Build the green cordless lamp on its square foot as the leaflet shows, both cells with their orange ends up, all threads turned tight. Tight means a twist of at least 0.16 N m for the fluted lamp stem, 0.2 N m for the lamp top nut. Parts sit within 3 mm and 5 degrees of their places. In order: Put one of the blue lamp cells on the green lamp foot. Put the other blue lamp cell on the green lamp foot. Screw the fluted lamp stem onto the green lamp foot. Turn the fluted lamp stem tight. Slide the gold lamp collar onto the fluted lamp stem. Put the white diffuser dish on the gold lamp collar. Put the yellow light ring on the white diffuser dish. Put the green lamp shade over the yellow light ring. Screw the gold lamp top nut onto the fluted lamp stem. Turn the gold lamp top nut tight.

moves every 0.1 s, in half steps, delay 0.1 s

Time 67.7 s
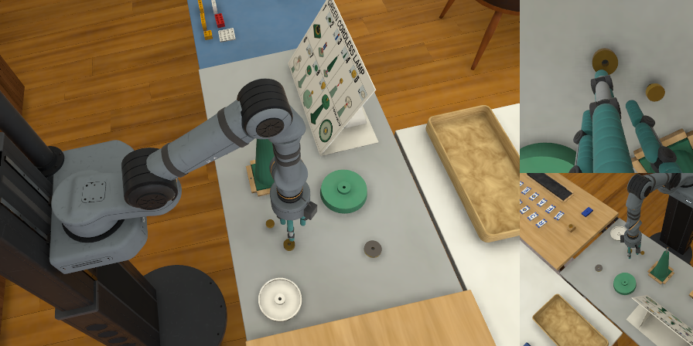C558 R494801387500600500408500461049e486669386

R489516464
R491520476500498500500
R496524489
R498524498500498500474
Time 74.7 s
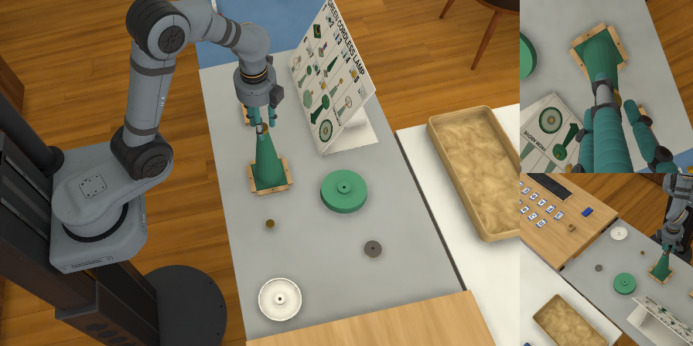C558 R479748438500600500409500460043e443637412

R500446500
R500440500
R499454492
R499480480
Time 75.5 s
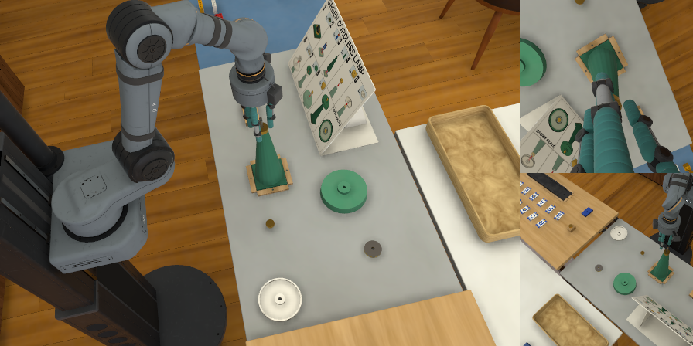C558 R478740428500600500409500460043e437633403

R496550408500502500500
R498552407
R500552405
R504552408
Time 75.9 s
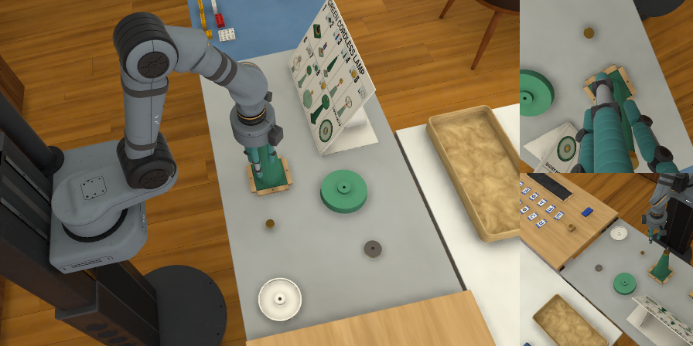C558 R477751408500600500408500460043e440633395

R508554410
R515554411
R521556412498502500500
R525560415
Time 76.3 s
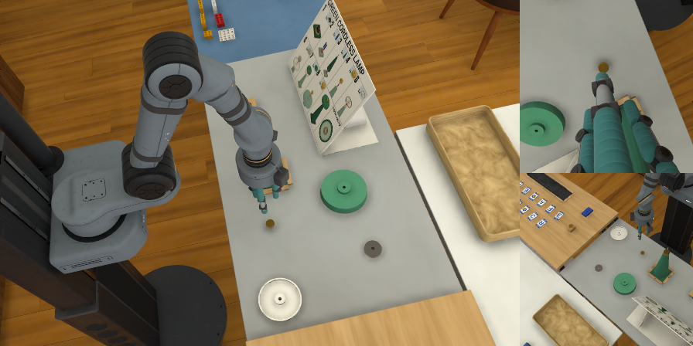C558 R479763388500600500408500460043e452636386

R523560416
R517560416
R511558413500502498500
R507558412
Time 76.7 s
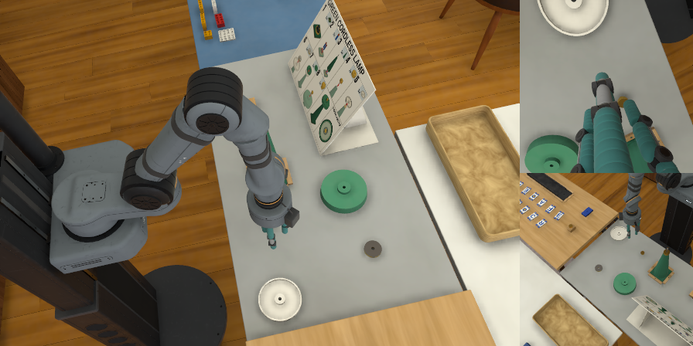C558 R483777370499600500408499461043e468644373

R505556416
R501550423
R503546430
R502544434
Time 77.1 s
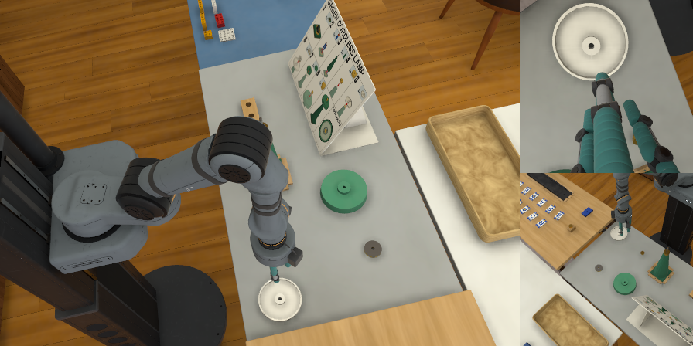C558 R484789352500600500408500462043e477655356

R501542438498502500500
R499536453
R498528471
R500516488
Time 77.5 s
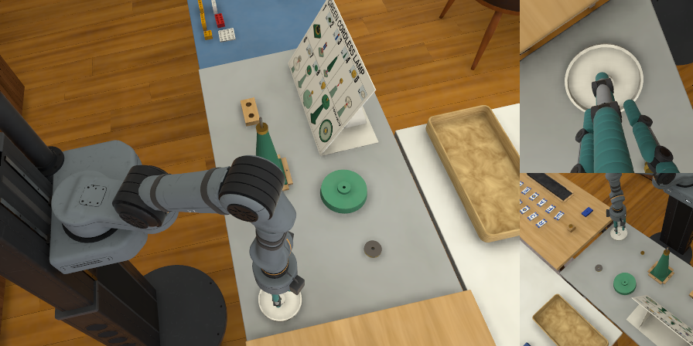C558 R484797340499600500407499462043e481664343

R501504496
hold
hold
R499514504
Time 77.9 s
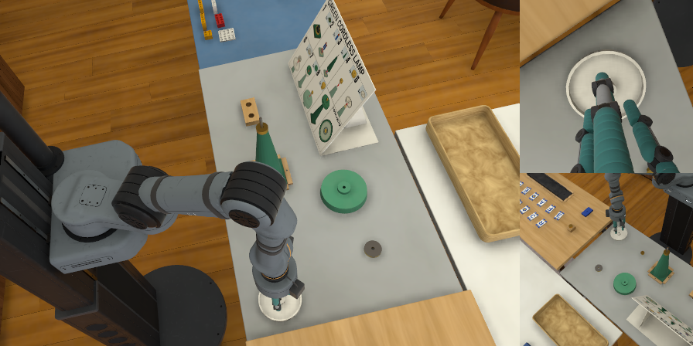C558 R483798339500600500407500462043e481666341

R499528508
R499534506500498500500
R499530504
R500524502500498498500
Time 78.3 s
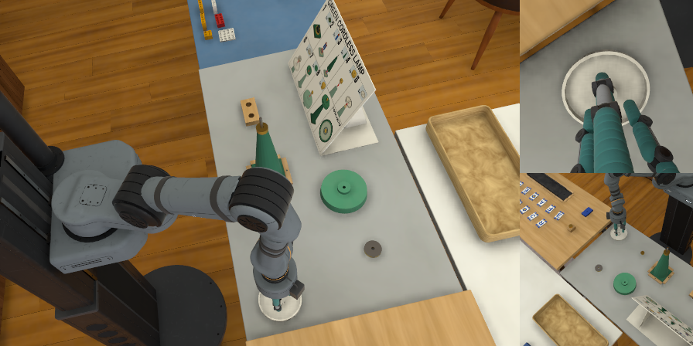C558 R483804340499600500408499462043e484670341

R500516500500498498475
R500508500500500500500
R500502498500502500500
hold
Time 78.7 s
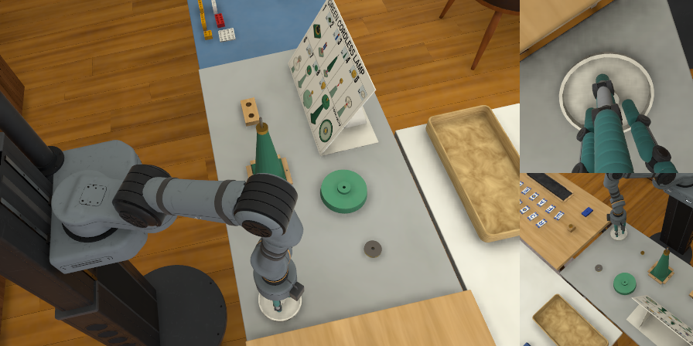C558 R483807340500600500408500461036e486674340

hold
hold
hold
hold
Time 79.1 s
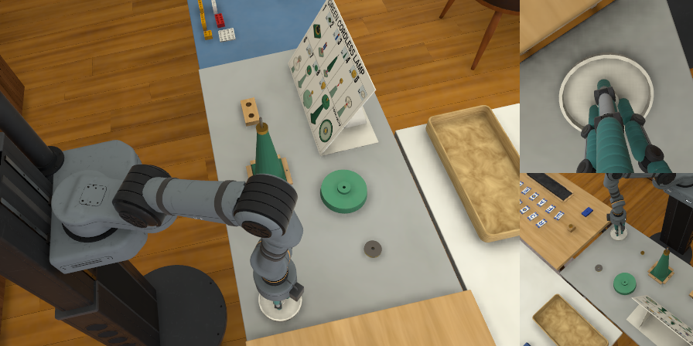C558 R483807340500600500408500462026e486674340

R499486504500500500490
R500472512
R500460528
R497450546
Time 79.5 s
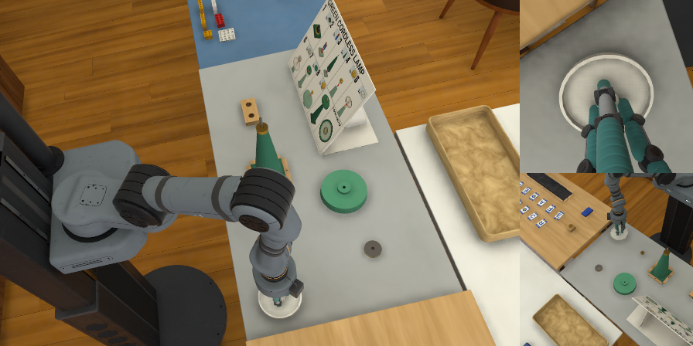C558 R483803342501600500408500462025e485671342

R497440562
R497432572
R497428576
R497426576
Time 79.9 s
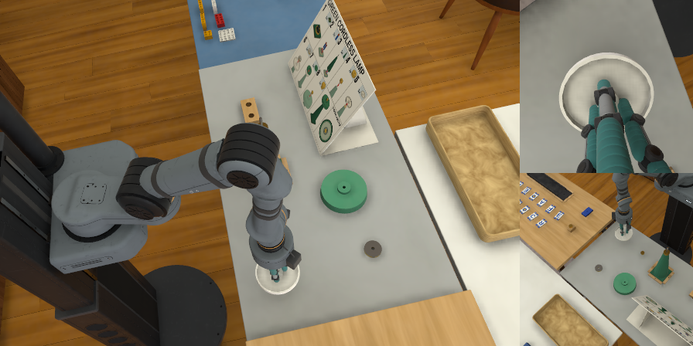C558 R483789356501600499408500462025e480659355

R497424574
R497422572
R500420569
R500420569
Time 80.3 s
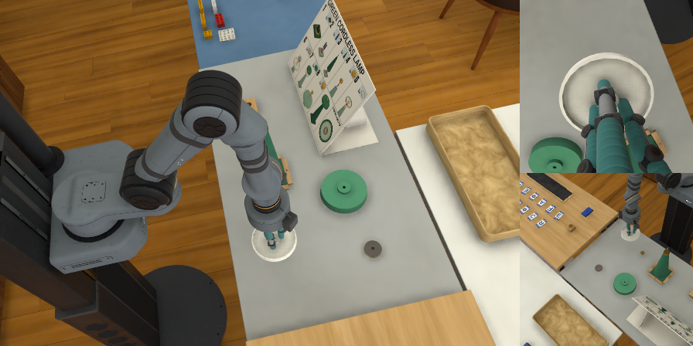C558 R482773371501600500408500461025e467644371

R500418569
R498418566
R498418568
R497422570
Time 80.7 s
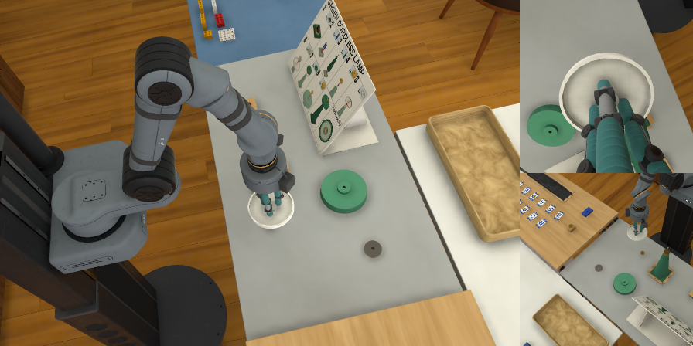C558 R482755386501600499408500462025e449634381

R499424575
R498428581
R495434584
R494442590
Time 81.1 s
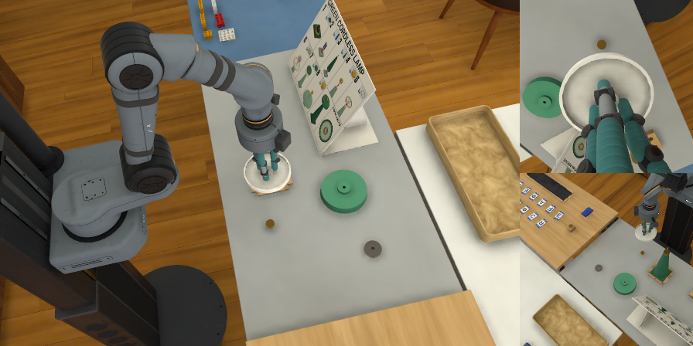C558 R481739402501600499408500462025e436631388

R494452594
R493458598
R491468600
R492480596
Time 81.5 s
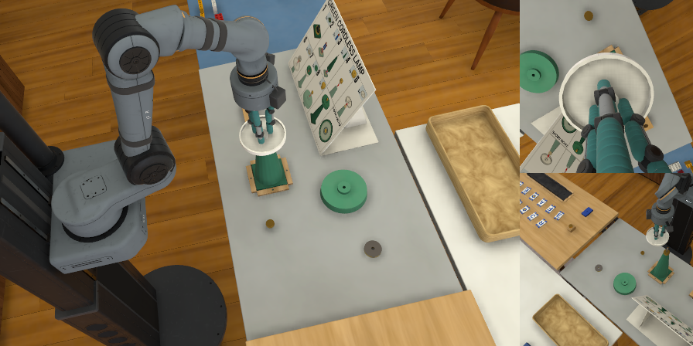C558 R480729422500600499408500462025e432631396

R494500580
R495518560
R497528532
R498528512
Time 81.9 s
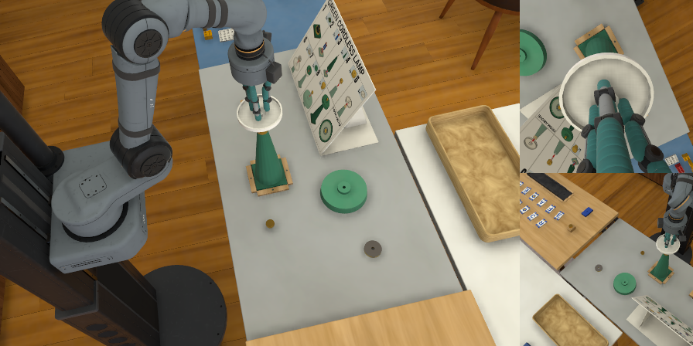C558 R479730438500600499408500462025e434633406

R500516500
R502504498
hold
hold
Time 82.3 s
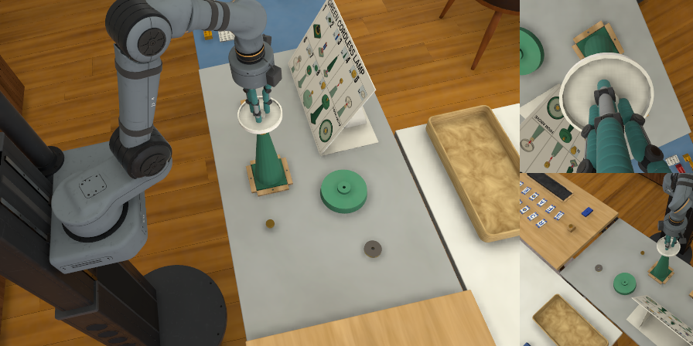C558 R479733438500600500408500462025e436633408

hold
R500502500
R500504498
R498506498
R500508500
R500510500
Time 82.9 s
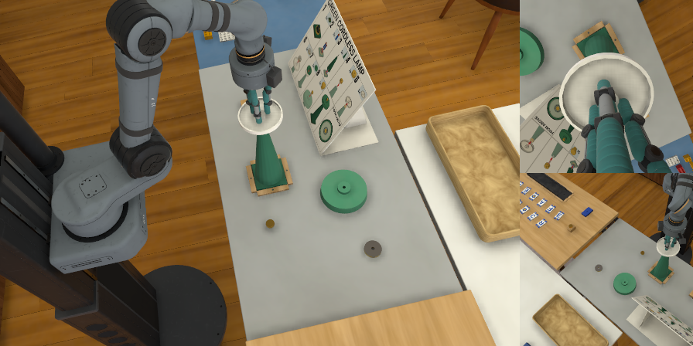C558 R479734438500600500408500462025e436633408

R500510500
R500510500
R500510500
R500510500
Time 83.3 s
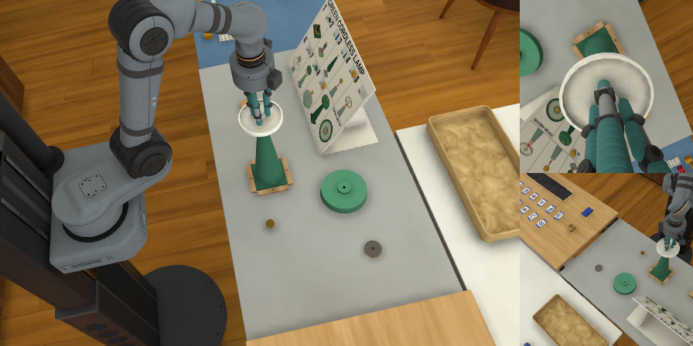C558 R479736438500600500408500462025e437634408

R500508500
R500506500
R500502500
hold
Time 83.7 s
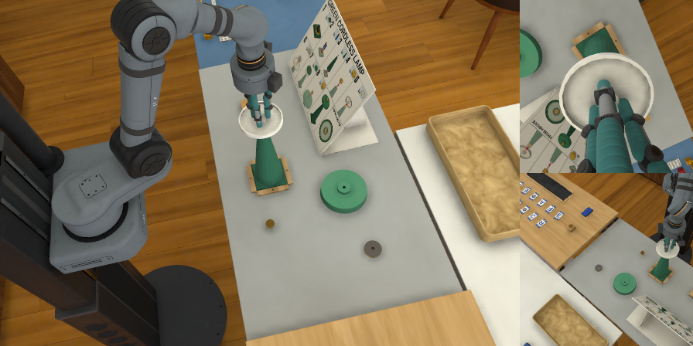C558 R479738438500600500408500462025e437634409

hold
R500512500
R500524500
R500526500
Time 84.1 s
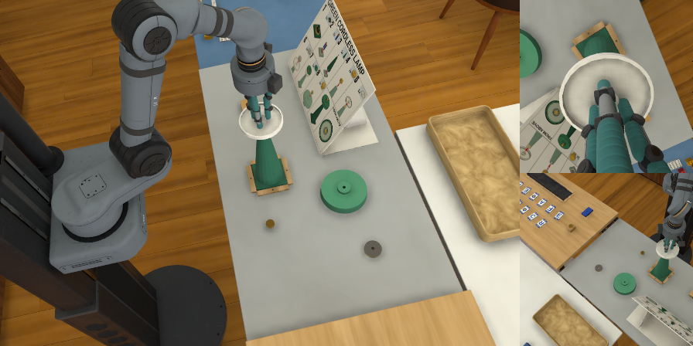C558 R479739438500600500408500462025e438634409

R500522500
R500518500
R498514500
hold
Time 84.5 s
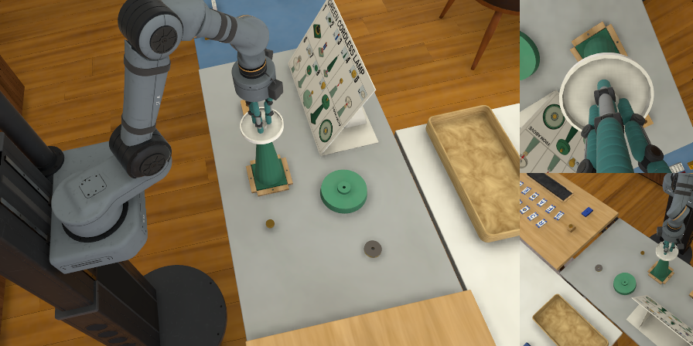C558 R479744438500600500408500462025e440635411

hold
R500500500500500500512
hold
hold
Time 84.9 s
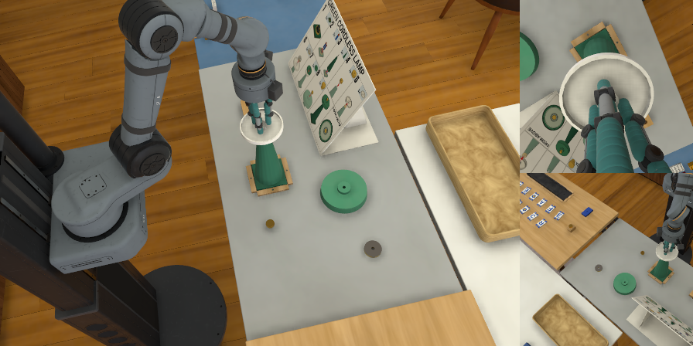C558 R479745438500600500408500462028e440636411

hold
R500496500
R500478500
R502458500
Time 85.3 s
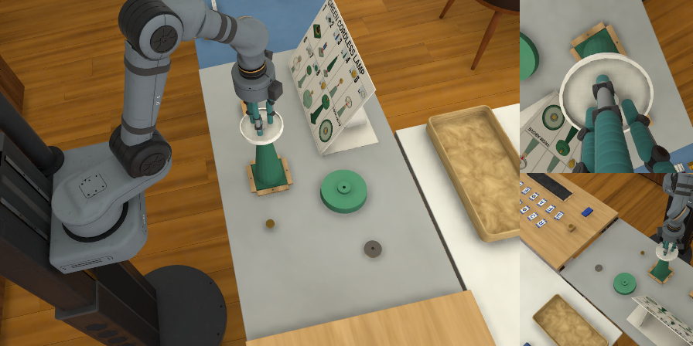C558 R479744438500600500408500462037e440635411

R500452498
R501460492500500500524
R506478473
R514494449
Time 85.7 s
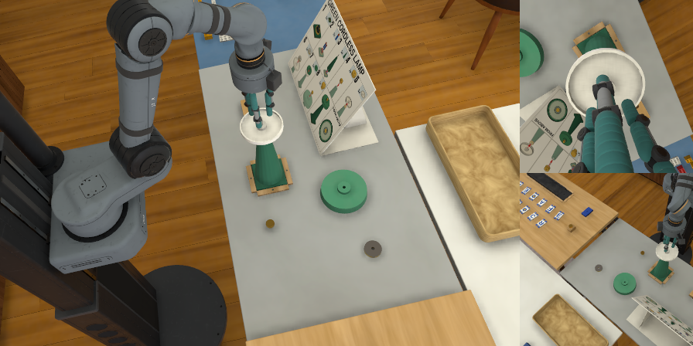C558 R479735437501600500408501462038e436633408

R524508425
R534518410
R544528410500502500500
R551536419
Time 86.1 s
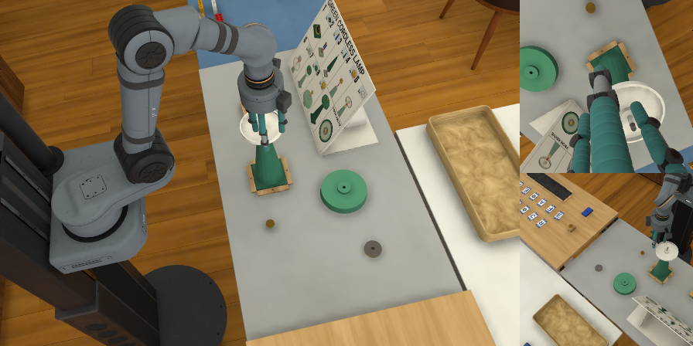C558 R485737420501600500408501462061e438633400

R559548432
R567558445
R571564456500502498500
R574566463
